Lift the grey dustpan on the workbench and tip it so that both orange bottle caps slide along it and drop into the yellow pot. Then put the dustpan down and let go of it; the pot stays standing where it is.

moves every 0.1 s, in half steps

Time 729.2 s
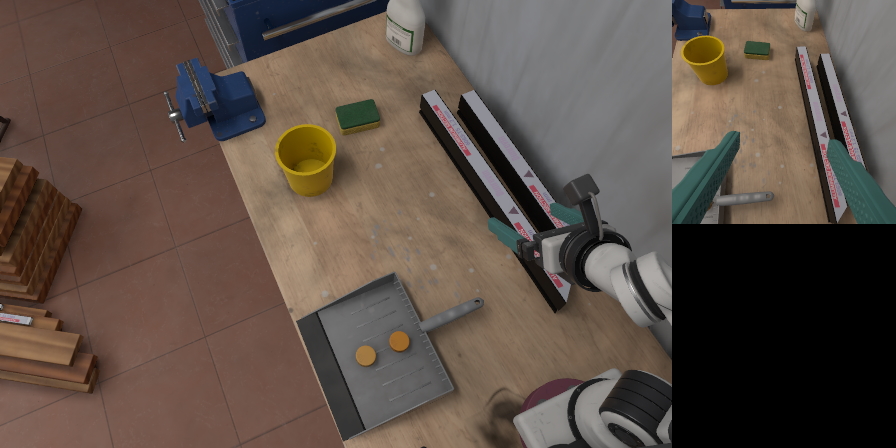C563 R558666336482572568597501525080

R500500500500500500497
R494506502
R484518504500498502495
R466538510500494504500
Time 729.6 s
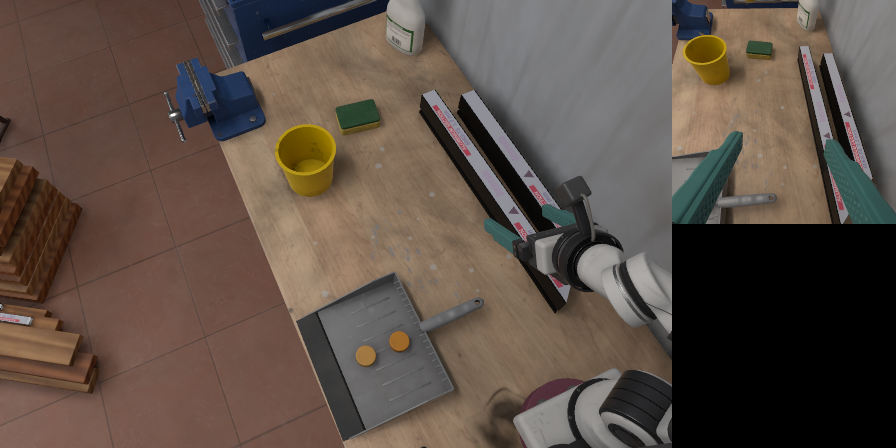C563 R555668337481571567597502526075

R450558516498492506497
R438572522498488508500
R432580524498486510497
R434584522496482512500
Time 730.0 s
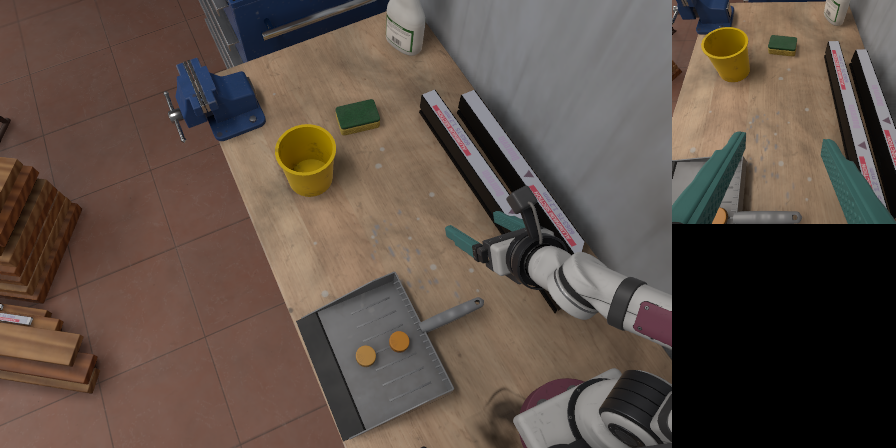C563 R542684342472571564594507534069

R436586520492478514500
R446576510488476512500
R462556504488480510500
R472544502488484510500
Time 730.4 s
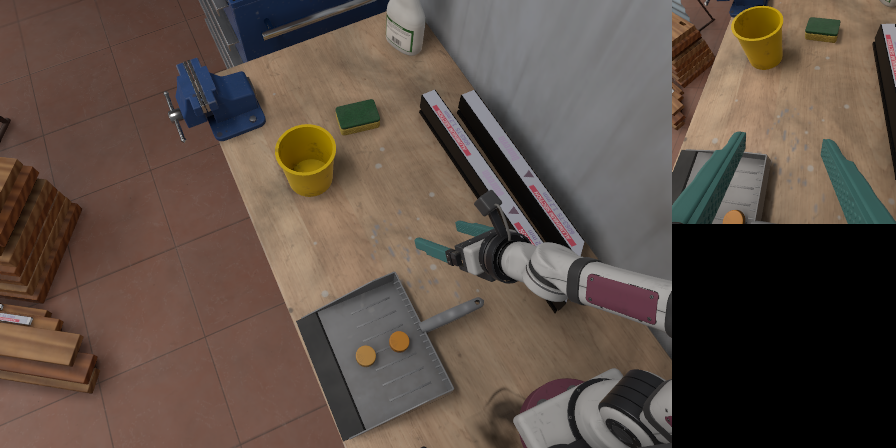C563 R532698344457573553587517546069

R476542498486484508495
R476544496484482508500
R474550494478478510492
R474550490474474510500
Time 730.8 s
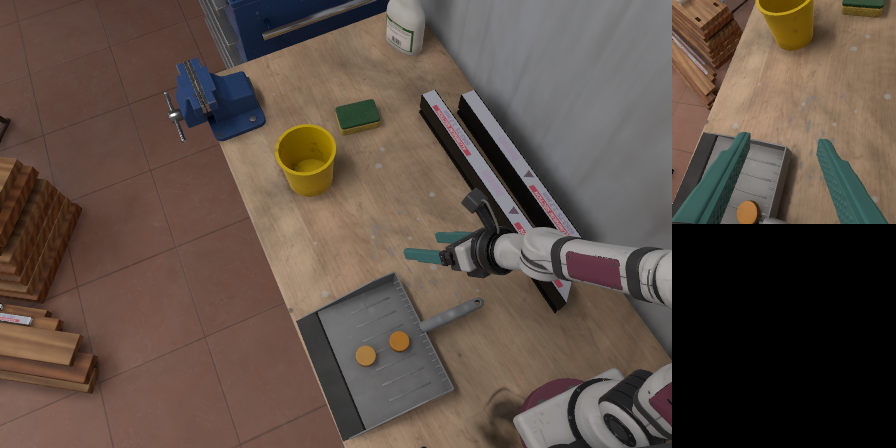C563 R527709343446576536578530555061

R480546486472474510500
R486538486472474510500
R490532486474474510495
R496528488474476510500
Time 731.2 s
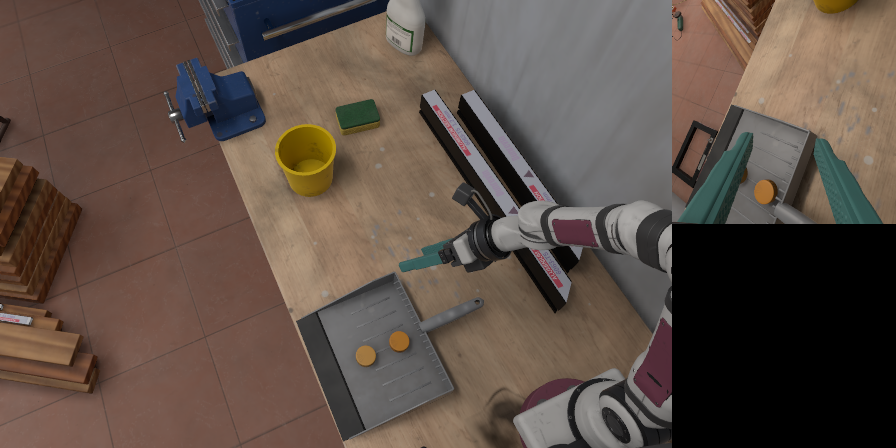C563 R524717340436576508564547561056

R500526488474476508497
R502524488474474508500
R504520490474472508500
R508518492472474506500
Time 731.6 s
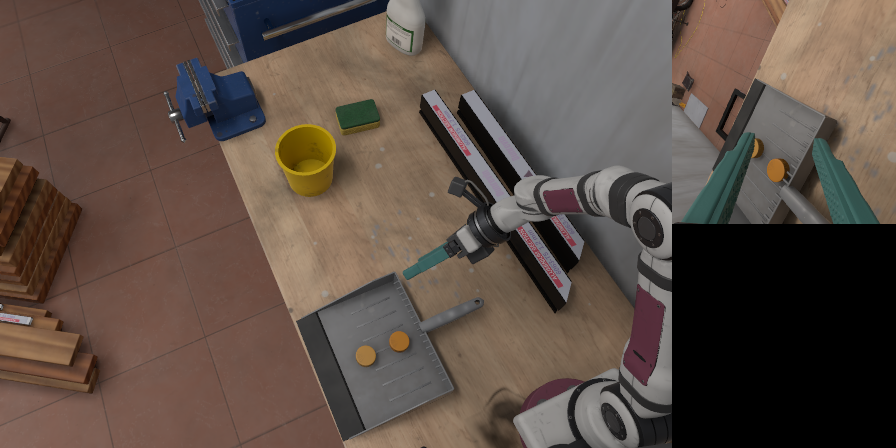C563 R525722338433571481549563561053

R510518494474474504497
R512518494474472504500
R512516496474472506500
R512516496474474506500
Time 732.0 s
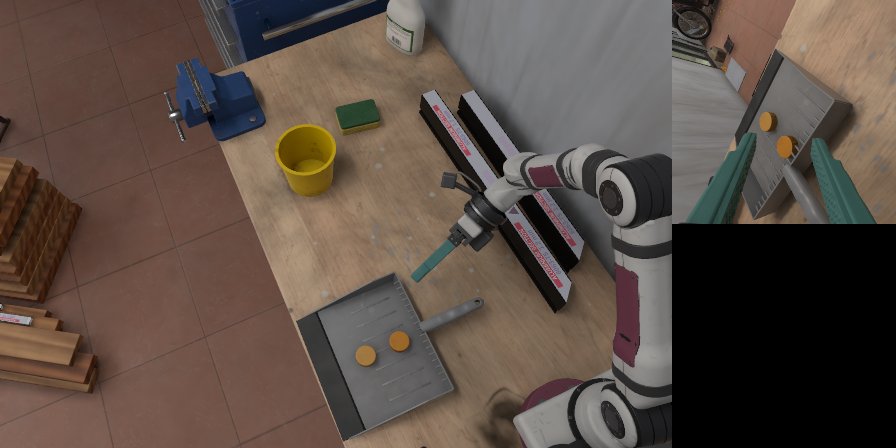C563 R527725336437562454534576555050

R512518494474474504500
R512518494472474504500
R510518494472474504500
R508518494474474504500
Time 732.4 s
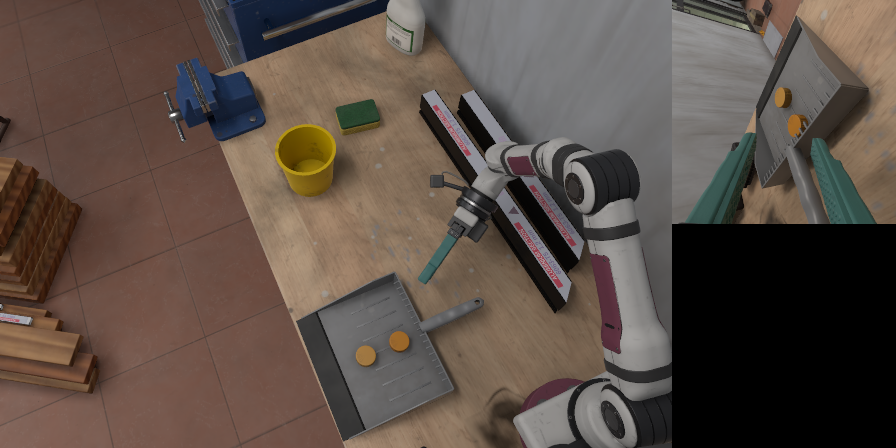C563 R530729335447549431522587544050

R508518492474474504500
R508518488472474504500
R508520486472474504500
R508522484474474506500
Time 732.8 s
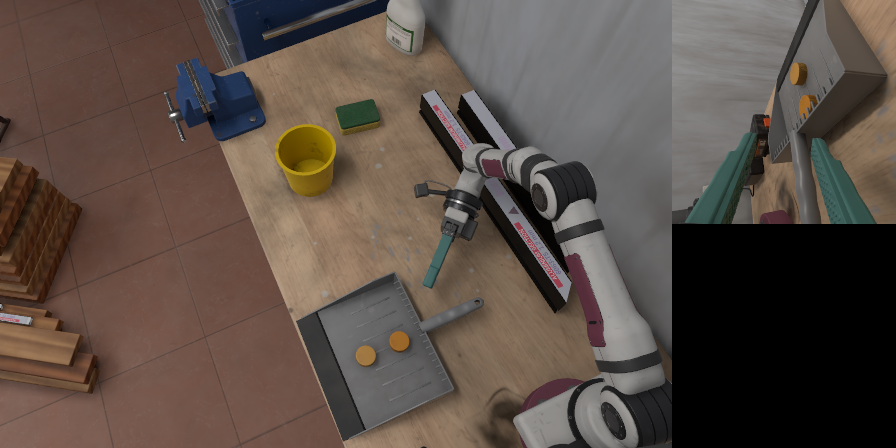C563 R532733333461531413512595529050

R510526482474474506500
R512528482476476506500
R514528484478480506500
R512524486484484504500
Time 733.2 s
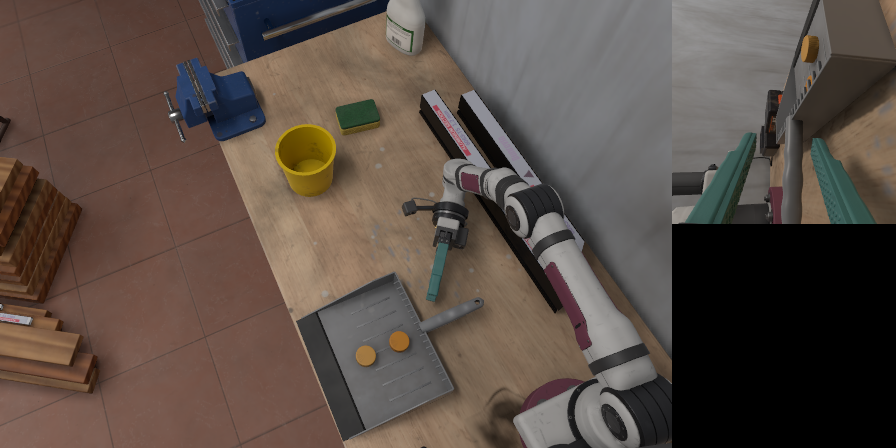C563 R534739329476514404504599513050

R508516490492490502500
R504508496
hold
R500502500500500500500
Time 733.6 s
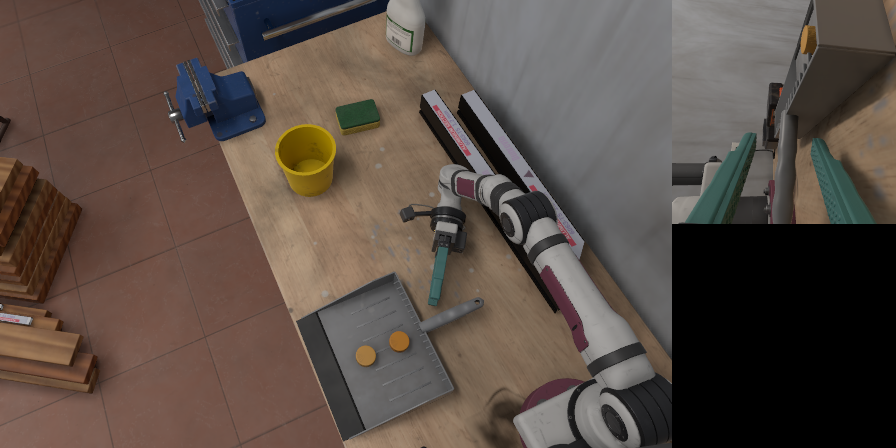C563 R535741329478512403504599512050

hold
hold
R500498494
R502500484
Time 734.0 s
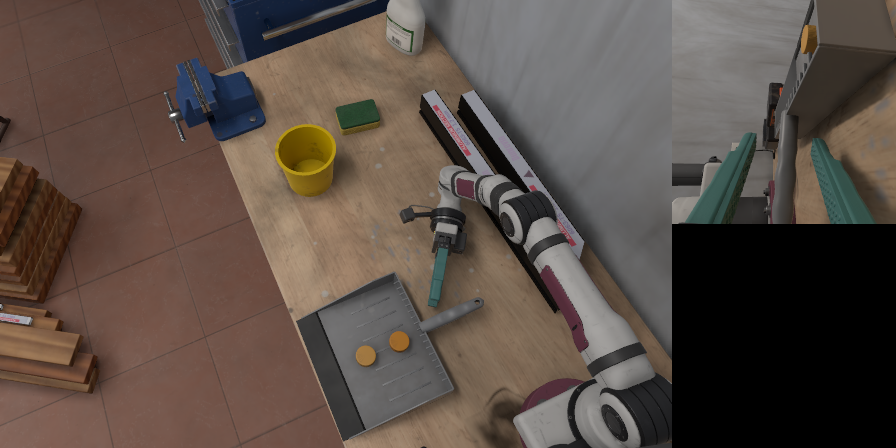C563 R535741328478512403504599511050

R504502470
R504506458
R504508456
R504508460
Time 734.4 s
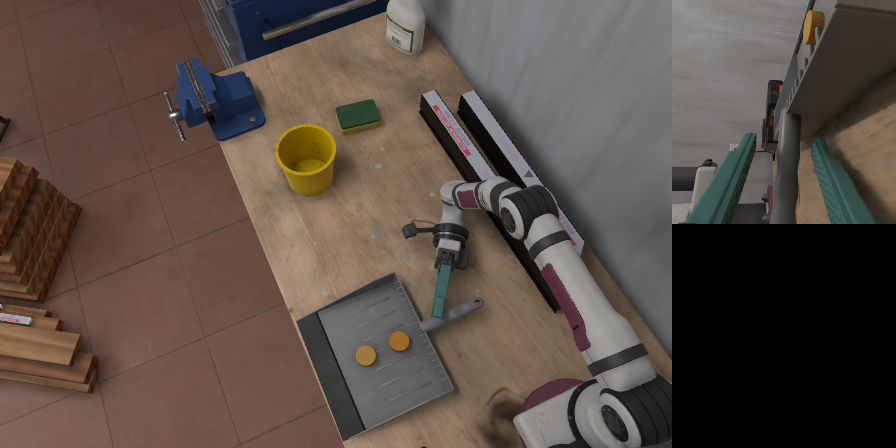C563 R536742319478512403503599511050

R504506470
R502502480
R502502490
hold
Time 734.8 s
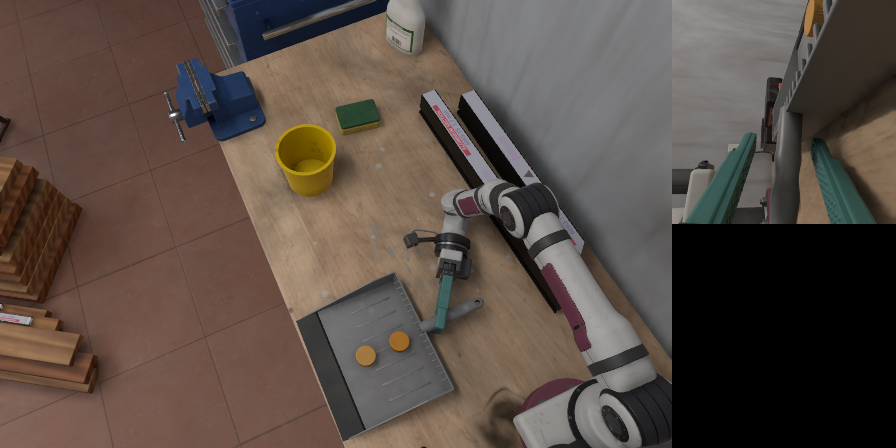C563 R536743315478512403503599511050

R500500500
R498498500500500500460
R500500500500500500460
R500500500500500500460
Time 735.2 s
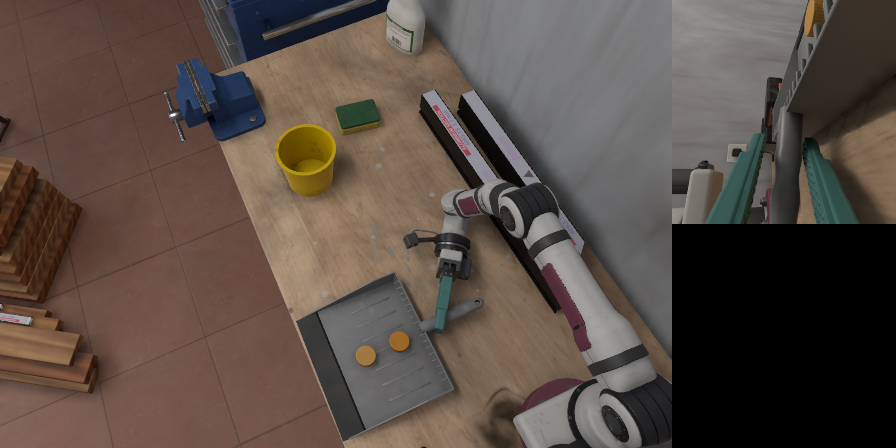C563 R536743315478512403504599511027

R500500500500500500466
hold
hold
hold
hold
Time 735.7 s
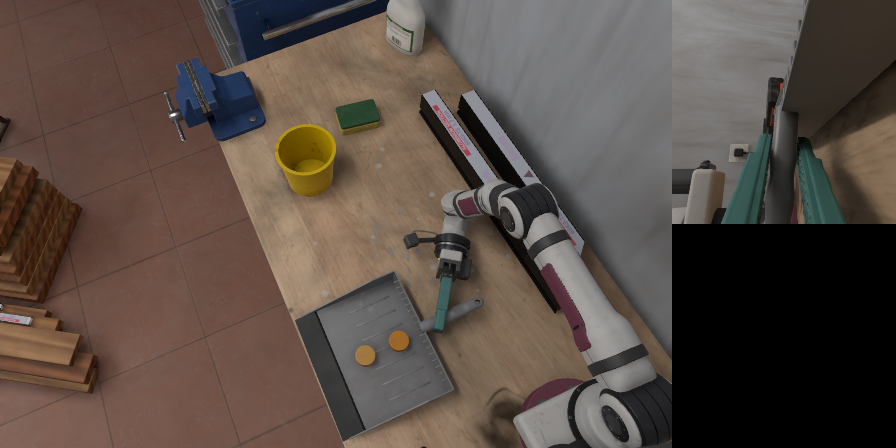C563 R536743315478511403504599510022

R500496502502500500500
R500488502500500500500
R500476502496500498500
R500464500490500496500
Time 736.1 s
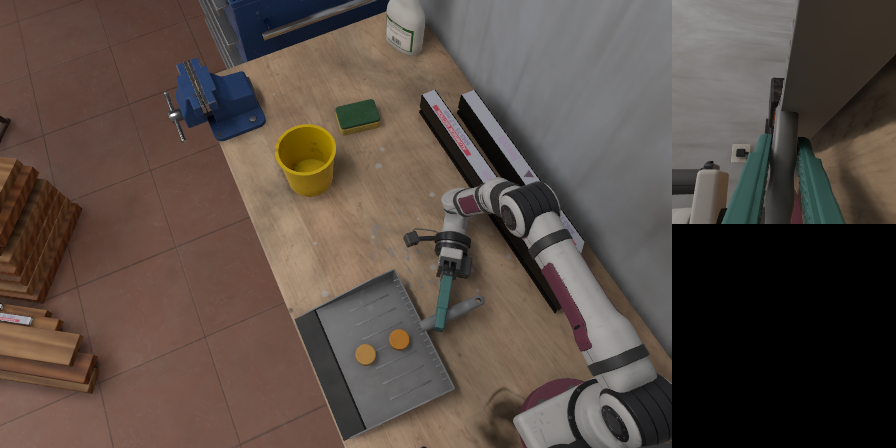C563 R536740315479510403505599510022

R500460498488502498500
R500460500490502498500
R500470500
R500482500
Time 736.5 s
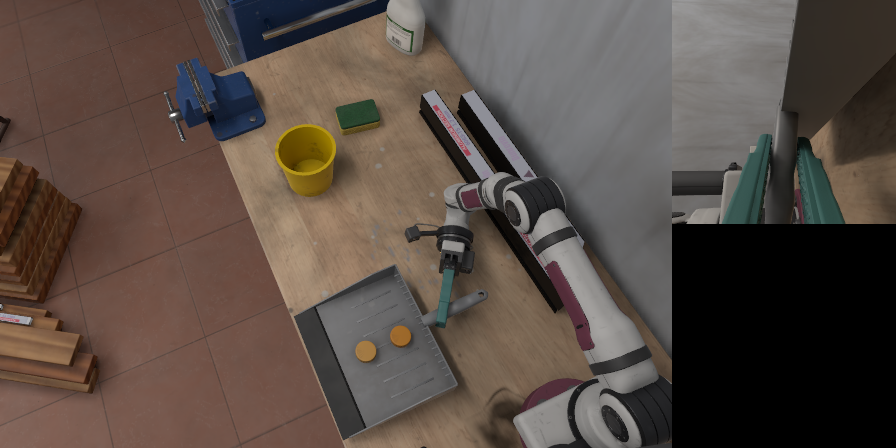C563 R536732315478505403508600504022

hold
hold
R500498498498500504500
hold
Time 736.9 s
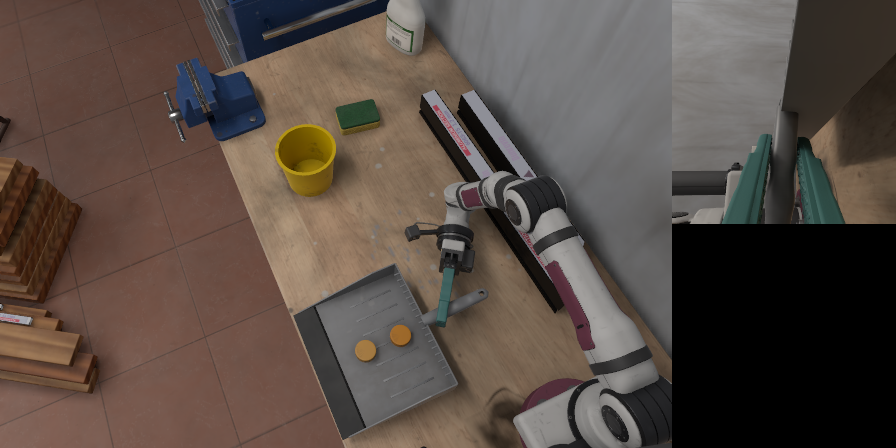C563 R536732315478505403507600503022

hold
R496494500
R492488502
R482480504
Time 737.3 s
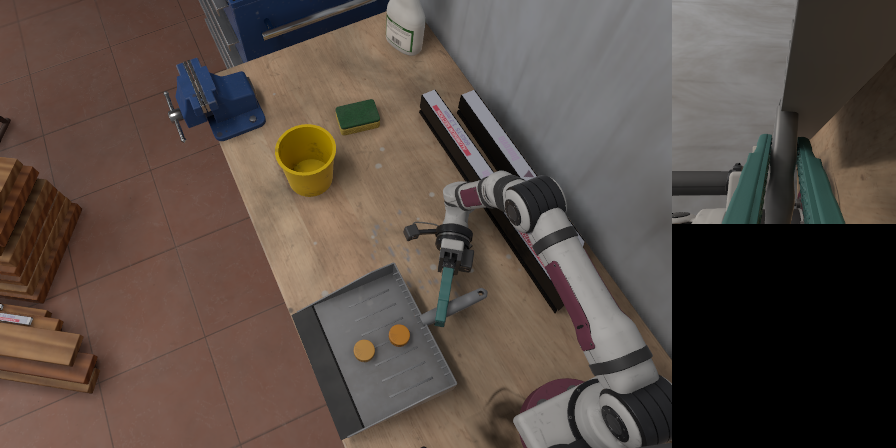C563 R535730315478505403507600503022

R472470506
R458462506
R446458508500502504500
R440460510500508504500
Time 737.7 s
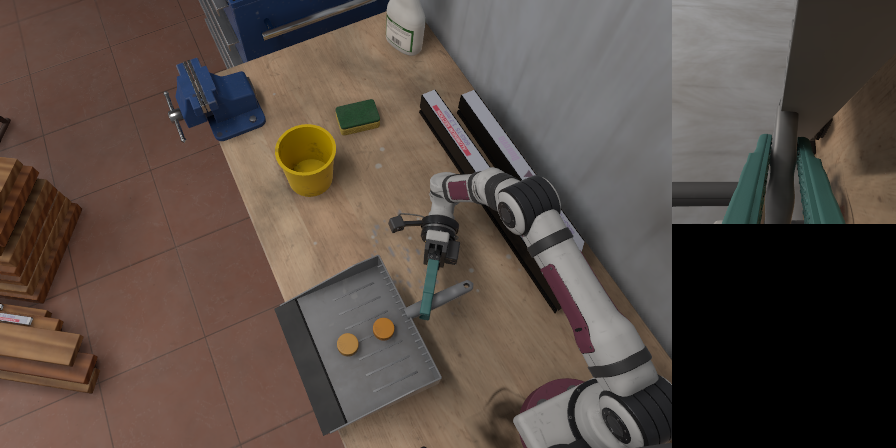C563 R527723317478505403506600504022

R442464510498516502500
R452474510498522502500
R464482508500526502500
R472486506500528502500
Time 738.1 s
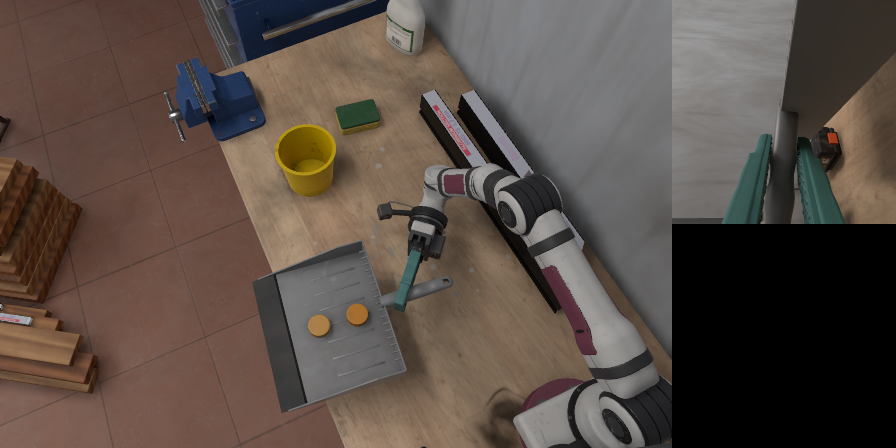C563 R516717319463505407506600503022

R474488506498528502500
R476490506498526502500
R478490506500524500500
R478490506500526500500
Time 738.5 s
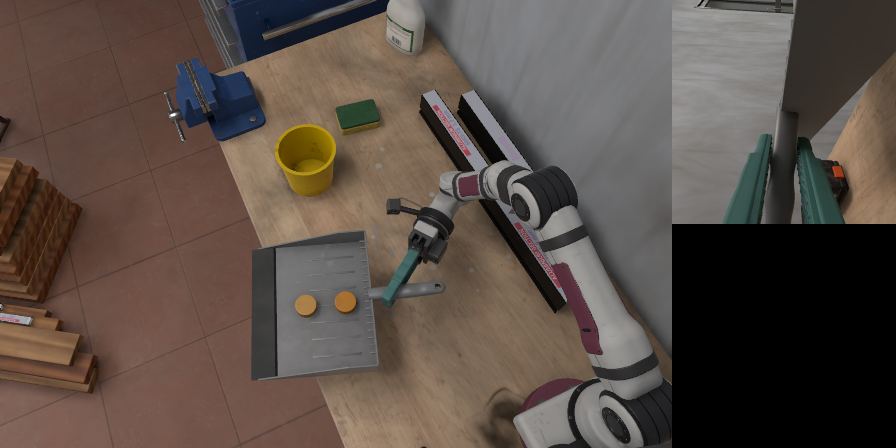C563 R511715320445505417507600501022

R478490506500526502500
R478490504500524502500
R476490506500524502500
R476490506500526502500
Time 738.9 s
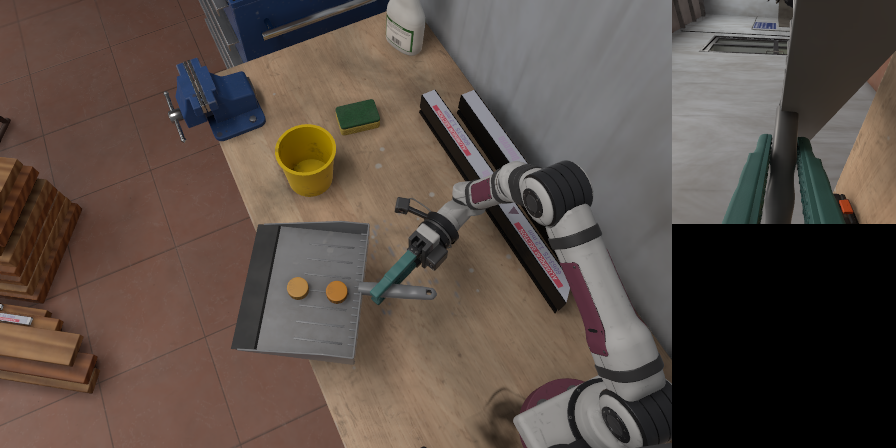C563 R506713322429506429508600500022

R476490508498526502500
R474490508498526502500
R472488508500524502500
R472488508500526502500
